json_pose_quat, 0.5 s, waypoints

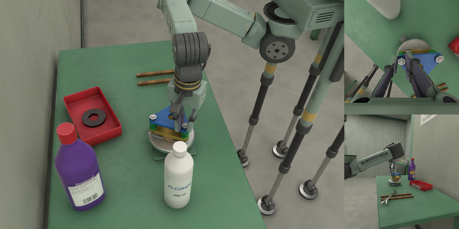R 617 213 141, -1 0 -100, 75 -66 0, 17. Base. Camera 847 765 816, -22 -64 -73, -95 31 2
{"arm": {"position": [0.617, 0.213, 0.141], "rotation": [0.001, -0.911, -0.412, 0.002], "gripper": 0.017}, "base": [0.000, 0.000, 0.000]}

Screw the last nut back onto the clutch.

{"arm": {"position": [0.619, 0.208, 0.140], "rotation": [-0.002, -0.994, 0.111, 0.001], "gripper": 0.012}}
